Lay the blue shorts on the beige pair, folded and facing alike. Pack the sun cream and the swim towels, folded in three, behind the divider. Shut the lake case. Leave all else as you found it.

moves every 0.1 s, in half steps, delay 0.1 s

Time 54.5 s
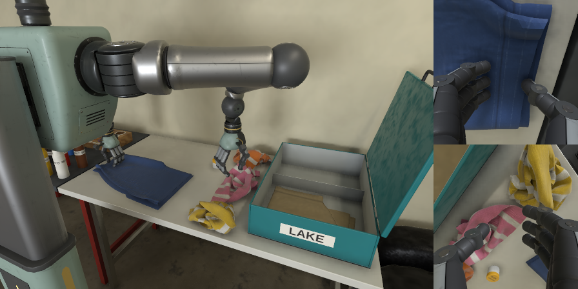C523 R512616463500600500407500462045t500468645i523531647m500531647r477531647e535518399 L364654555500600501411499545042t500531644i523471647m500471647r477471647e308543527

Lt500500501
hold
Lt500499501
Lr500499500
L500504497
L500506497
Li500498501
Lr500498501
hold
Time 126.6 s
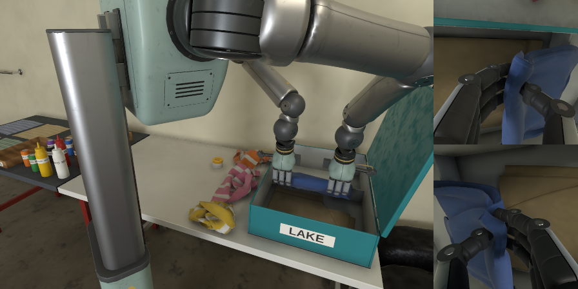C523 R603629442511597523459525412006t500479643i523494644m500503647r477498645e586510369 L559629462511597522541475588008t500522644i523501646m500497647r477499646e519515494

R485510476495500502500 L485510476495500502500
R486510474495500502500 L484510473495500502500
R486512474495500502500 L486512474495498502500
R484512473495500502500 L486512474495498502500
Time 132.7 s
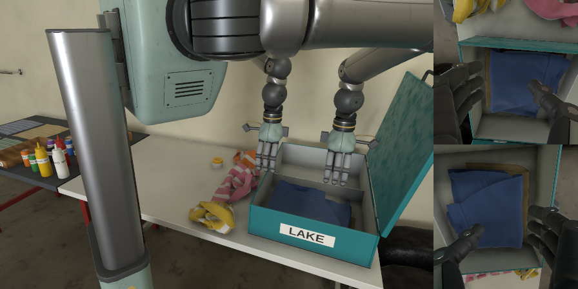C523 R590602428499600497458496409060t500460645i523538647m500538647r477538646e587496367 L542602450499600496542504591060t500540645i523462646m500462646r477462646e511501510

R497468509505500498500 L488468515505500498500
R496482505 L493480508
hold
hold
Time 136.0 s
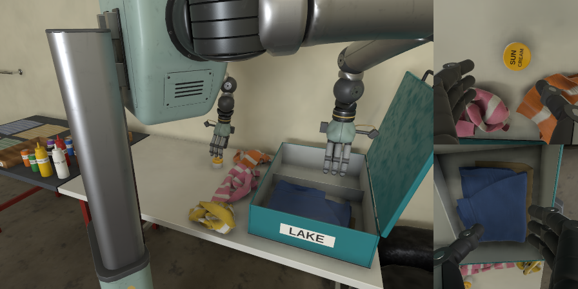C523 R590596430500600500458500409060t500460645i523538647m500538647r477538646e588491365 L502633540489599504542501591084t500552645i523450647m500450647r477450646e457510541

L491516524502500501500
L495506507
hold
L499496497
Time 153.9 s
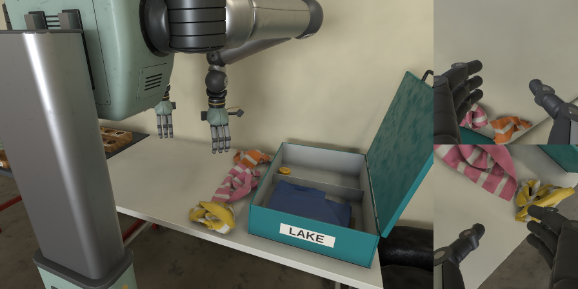C523 R500598475500600500524500403057t500462645i523536647m500536647r477536647e556493442 L441605531500600500485500599063t500541645i523461647m500461647r477461647e375504523

R539530532500470500500t500505500i500495500m500495500r500495500 L520522445500514500500t500488500i500510500m500511500r500511500
R539532532500470500500t500505500i500495500m500495500r500495500 L521524442500516500500t500494499i500503499m500503499r500503499
R538530530502470499500t500502500i500499500m500499500r500499500 L521524442500516500500t500499500i500501500m500501500r500501500
R539530531502470499500t500509498i500495499m500495499r500496499 L523524442502516499500t500498500i500503500m500502500r500502500
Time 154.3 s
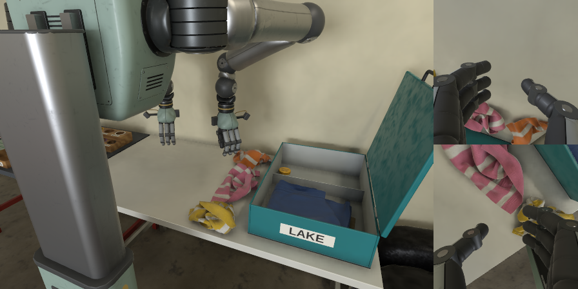C523 R509605482500600500545500410046t500467645i523530647m500531647r477530647e557496442 L446610519500600500496500600040t500530645i523472647m500472646r477472647e380508522

R539532531500470500500t500502500i500498500m500498500r500498500 L522524444502516499500t500496499i500502500m500502500r500502500
R537532533500468500500t500506499i500497500m500497500r500497500 L521526442500516500500t500487497i500506499m500506499r500506499
R537530533500470500500t500499500i500501500m500500501r500500501 L522524444500514500500t500498500i500501500m500502500r500502500
R537530533502470499500i500501500 L519524443500514500500t500496500i500504500m500503500r500503500
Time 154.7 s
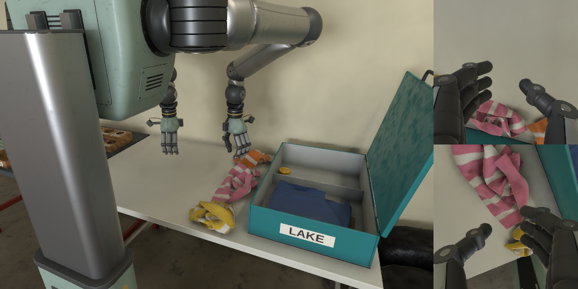C523 R518612490500600500564500424038t500472644i523527646m500528646r477528646e556498443 L451616507500600500508500600034t500526644i523474646m500474646r477474646e387513521

R535528529502472499500t500498501i500501500m500501500r500501500 L518522446500514500500t500504502i500499501m500499501r500499501
R531526527500474500500e484506519 L517520451500514500500t500503501i500499500e538514491
R526520521500478500500 L514516461499512498500
R520514518502484499500 L510512469499508498500
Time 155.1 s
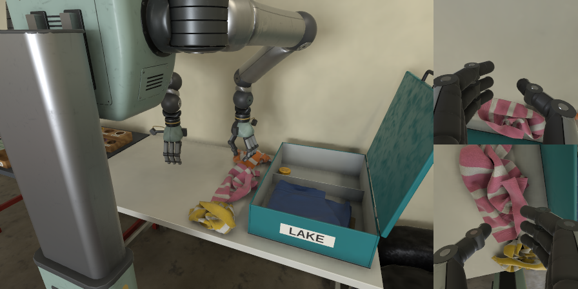C523 R526619497500600499579500439040t500471645i523528646m500528647r477528647e553500446 L455622496500600500519500598032t500525645i523475647m500475647r477475647e395517519

R508508509502492499500 L505506482500504500500
hold
hold
hold
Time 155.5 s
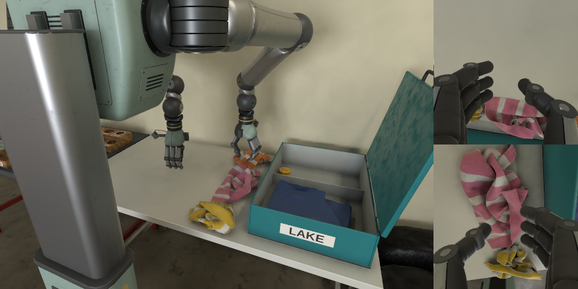C523 R529621500500600500584500446040t500470645i523528646m500528647r477528647e552501447 L457623492500600500523500597034t500527645i523475646m500475647r477475647e398519518

R499506498498500497500t500502500i500499500m500498500r500498500 L512506489t500499500i500501500m500501500r500501500
R500514500494500492500t500501500i500500501m500499500r500499500 L528514481500502500500t500497499m500502499r500502499
R498522501492498488500t500507498i500497499m500497499r500497499 L541522474502504499500t500499500m500501500r500501500
R497526502491498484500t500502500i500499500m500498500r500499500 L550526470i500501500
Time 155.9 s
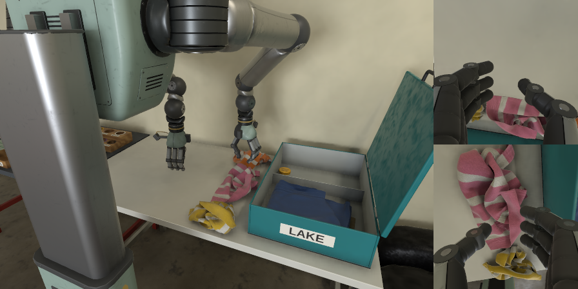C523 R529623499503600498584496446039t500471645i523528647m500527647r477527647e550502449 L460625490500600500523500597033t500526645i523475646m500475647r477476647e402520517

R497530502490498482500m500499500 L555528467502504499500
R498530501490500482500t500507498i500496499m500496499r500496499e446536535 L555526467
R498528501491500484500t500501500i500499500m500499500r500499500e452548526 L555528467502504499500
R496530501490498482500t500502500e447554522 L557530466502504499500
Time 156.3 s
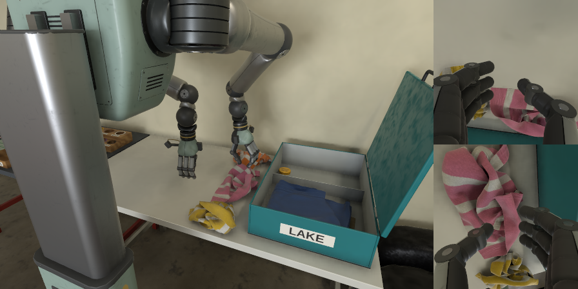C523 R530629500515598491583482447033t500475645i523526646m500525646r477526646e540508457 L472631484500600501526499597032t500526645i523476646m500476647r477476647e414526511

R497532499489498484500t500497501i500499501m500500501r500500501e438556523 L557530466502504499500
R497530499489498484500t500498501e431550523 L555526467503504498500
R497528499491498484500 L549524469503504498500
R496524501493498486500r500499500 L544522472
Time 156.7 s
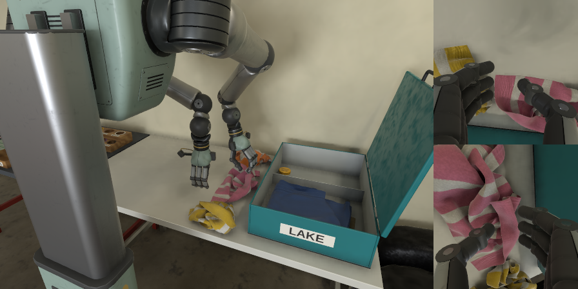C523 R530636501527595483581468450032t500475645i523525647m500525647r477525647e528519461 L485638477501600502529498596032t500526645i523476646m500476647r477476647e427530502

R496520501494498487500 L537520477502502499500
R497514499495500489500 L529514482
L516508489500502500500
R499500498
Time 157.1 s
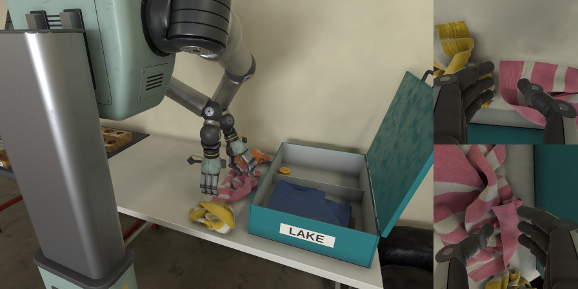C523 R530641501535591478578458453032t500474645i523524647m500524647r477524647e515526464 L494643472501600503530497595032t500526645i523476646m500476647r477476647e435534493

hold
hold
hold
hold
hold
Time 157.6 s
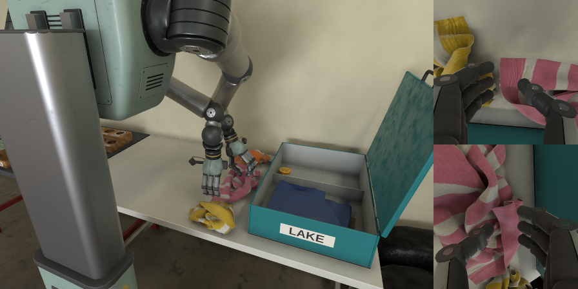C523 R530642501536591478578458453032t500474645i523524647m500524647r477524647e514527464 L495644471501600503531497595032t500526645i523476646m500476647r477476647e436534493

L497498499
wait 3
L499498498e491520497
Le475542493
Le469552487
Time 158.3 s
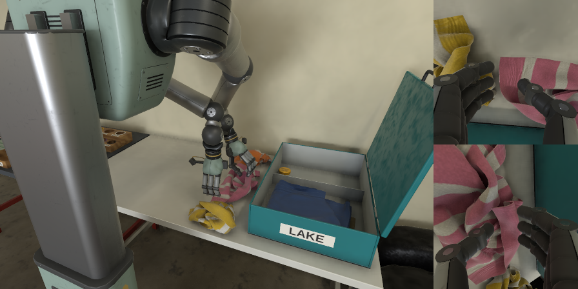C523 R530642501536591478578458453032t500474645i523524647m500524647r477524647e514527464 L495643471501600503531497595032t500526645i523476646m500476647r477476647e435535493

Le473550482
Le472550478
Le475548474
L497498499e478546472
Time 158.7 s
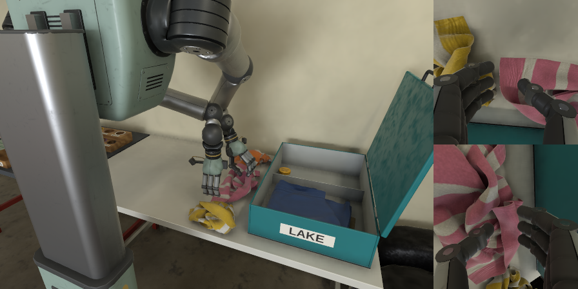C523 R530642501536591478577458453032t500474645i523524647m500524647r477524647e515527464 L495643471501600503531497595032t500526645i523476646m500476647r477476647e428547489

Le480544468
Le481540465
Le484538463
Le485536461
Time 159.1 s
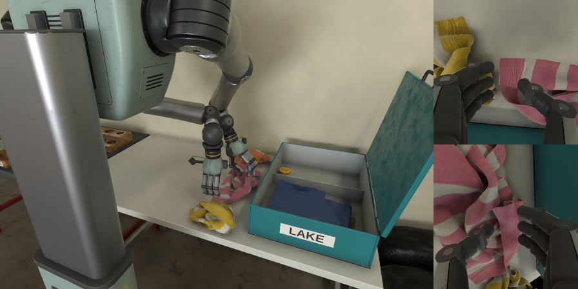C523 R530642501536591478577458453032t500474645i523524647m500524647r477524647e514527464 L494643472501600503531497595032t500526645i523476646m500476647r477476647e423556482

L499498498502498499500e486536459
Le486532456
Le488530455
Le490524461
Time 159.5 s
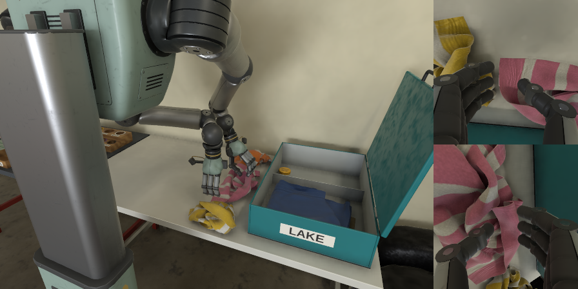C523 R530642501536591478577458453032t500474645i523524647m500524647r477524647e514527464 L495643472501600503531497595032t500526645i523476646m500476647r477476647e419564473

Re498516494
Re502524489 L497498499
Re501528487
Re501526487
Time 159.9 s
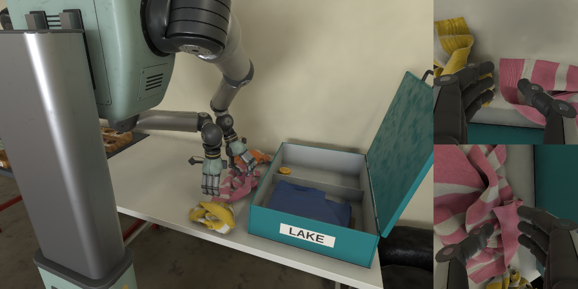C523 R530642501536591478578458453032t500474645i523524647m500524647r477524647e515529463 L494644472502600503531496595032t500526645i523476646m500476647r477476647e418568468

Re501524487
Re499524488
Re498522490
Re498522490
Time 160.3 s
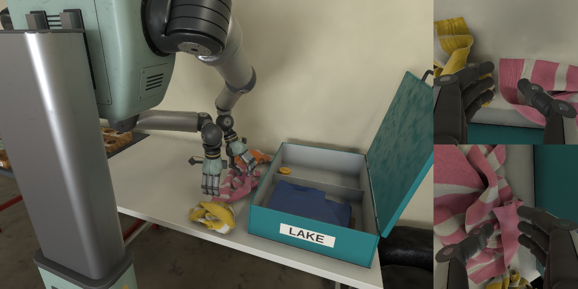C523 R530642501536591478577458453032t500474645i523524647m500524647r477524647e517534460 L494644472502600503531496595032t500526645i523476646m500476647r477476647e417568468

R499496498500498500500e498522490 L499498498
Re498522490
Re498520490
Re498520490
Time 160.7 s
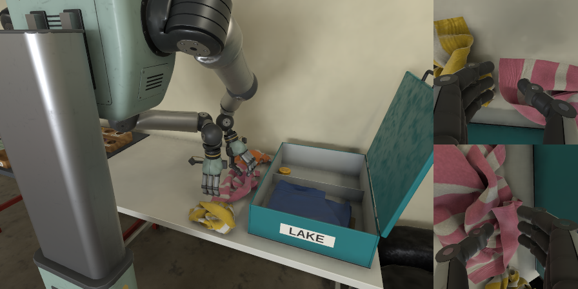C523 R530642501536591478578458453032t500474645i523524647m500524647r477524647e518539457 L495644472502600503531496595032t500526645i523476646m500476647r477476647e418568468

Re496520488
Re496520488
Re496520488
Re497522485
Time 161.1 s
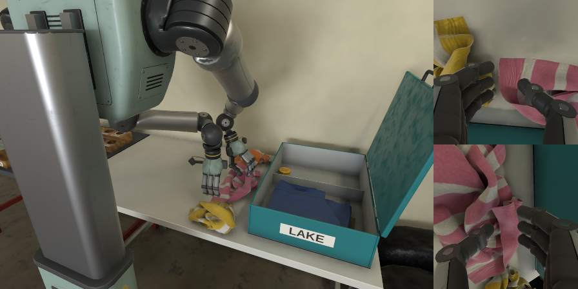C523 R530642501536591478578458453032t500474645i523524647m500524647r477524647e518543453 L495644472502600503531496595032t500526645i523476646m500476647r477476647e418568468

Re496522483
R499500498t500498500i500502500m500501500r500501500e495520486 L499500498
R499502498498500497500t500496500i500504500m500504500r500504500e489510498 L497506499
R497506499497500495500e481498511 L496512501
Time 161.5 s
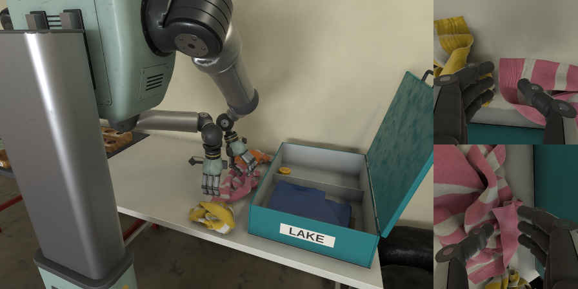C523 R530642501536590478578457454033t500474645i523525647m500525647r477524647e518548450 L495644472502600503531496595032t500526645i523476646m500476647r477476647e418568468

R494510502497500492500 L496518501498500501500
R494510502496500491500 L497522502498498501500
R494512502495500489500 L498524501e498500501
R496512501495500489500 L498526501e496502498
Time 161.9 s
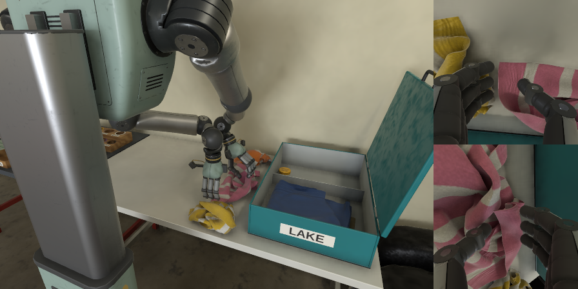C523 R530645502542587475575451455040t500471645i523528647m500528647r477528647e513547452 L494649472501600503530497595032t500526645i523476646m500476647r477476647e418568469

R496510498496500491500 L496522501e498500501
R496510498494500492500 L496520501500498500500e501498504
R496508498495500493500e454482522 L498516501e503498505
R496502498498500494500e455478524 L498512501
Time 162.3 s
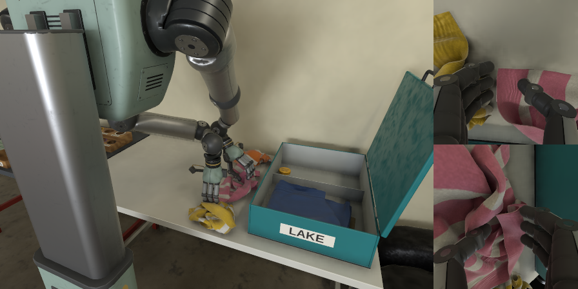C523 R529648502547583470571444457040t500471645i523528647m500528647r477528647e504545456 L494654472500600502529498596032t500526645i523476646m500476647r477476647e417568469

Re475486513 L498504501499500498500
hold
hold
L499500496
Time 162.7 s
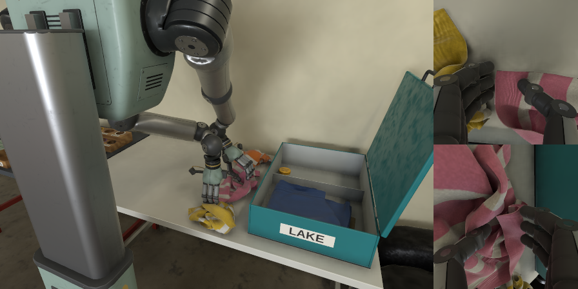C523 R529648503549582470570443457040t500471645i523528647m500528647r477528647e498542459 L494655473501600502529498596032t500526645i523476646m500476647r477476647e417568469

hold
L499498498
R499496496
hold
hold
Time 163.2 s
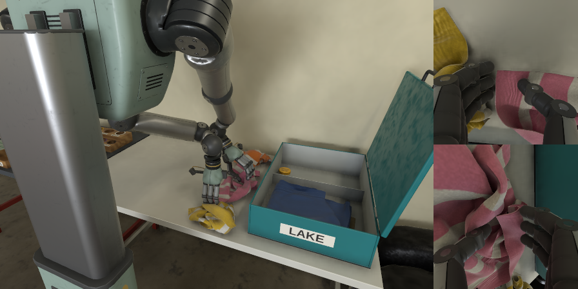C523 R530648502549582471570443457040t500471645i523528647m500528647r477528647e498543459 L494655473501600502529498596032t500526645i523476646m500476647r477476647e417568469

R499496496
R501498494
R504498495e511506495 L499500498
R505500494e516510491 L499502498
R505500494e514510493
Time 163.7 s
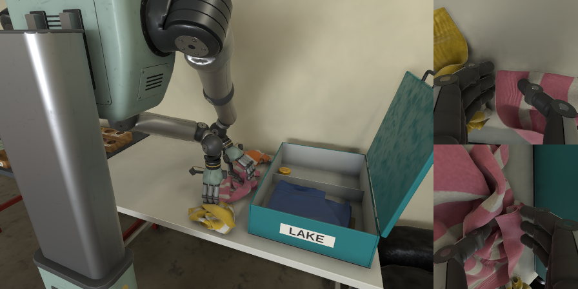C523 R530648502549582471570443457040t500471645i523528647m500528647r477528647e500543459 L494655473501600502529498596032t500526645i523476646m500476647r477476647e417568469

hold
hold
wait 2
R499498496t500502500i500498500m500498500r500498500 L497500499t500499500i500501500m500502500r500502500
R502498496t500506500i500494500m500494500r500495500e508506494 L498500501t500495500i500505500m500505500r500506500
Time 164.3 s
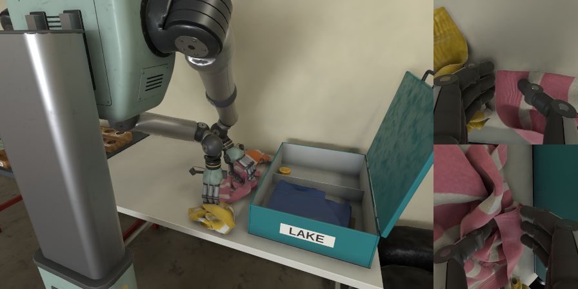C523 R531648502549582471570443457040t500471645i523528647m500528647r477528647e502544458 L494655473501600502529498596032t500526645i523476646m500476647r477476647e417568469

L498500504m500505500
R502496496t500506500i500494500m500494500r500495500 L501500504t500495500i500505500m500505500r500505500
R502496496t500506500i500494500m500494500r500495500 L501500504t500495500i500505500m500505500r500506500
R502498496t500506500i500494500m500494500r500495500 L498500504t500496500i500505500m500505500r500505500
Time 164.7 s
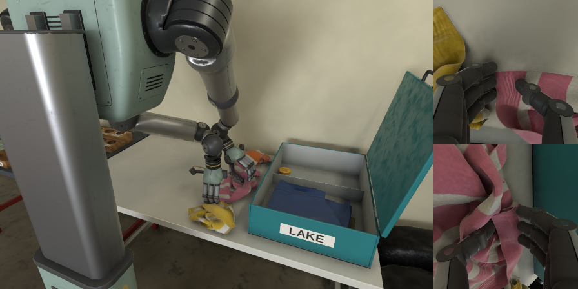C523 R532648502549582471570443457029t500476645i523522647m500523647r477523647e503545457 L495655474501600502529498596023t500521645i523480646m500481647r477481647e417568469

R501498494t500506500i500494500m500494500r500495500 L498500504t500496500i500505500m500505500r500505500
R501498494t500506500i500494500m500494500r500495500 L499500503t500496500i500505500m500505500r500506500
R502498496t500506500i500494500m500494500r500495500 L501500504t500496500i500505500m500505500r500505500
Rt500506500i500494500m500494500r500495500 L501500504t500496500i500505500m500505500r500506500
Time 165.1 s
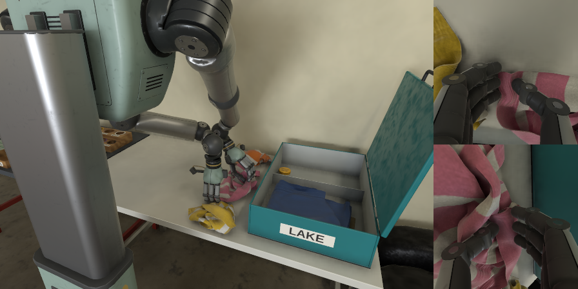C523 R532649501549582471570443457016t500482645i523515647m500516647r477518647e504546457 L495655475501600502529498596013t500517645i523486646m500486647r477487647e418567470

R501496494t500506500i500494500m500494500r500494500 L501500504t500496500i500505500m500506500r500506500
R501496494t500506500i500494500m500494500r500494500 L499500503t500496501i500505500m500506500r500506500
Rt500506500i500494500m500494500r500494500 L498500501t500496501i500505500m500505500r500506500
Rt500506500i500494500m500494500r500494500 Lt500496501i500505500m500506500r500506500
